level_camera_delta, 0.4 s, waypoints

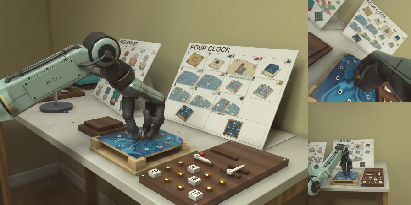R -32 290 824, 1 100 0, 78 -1 62, 15, tips 20 39 148, 31 73 150, 8 73 149, -13 48 77. Camera 1164, 0 24 97, 100 0 0

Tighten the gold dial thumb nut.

R500503500500537501485t503528489i497483494m499485494r500500496
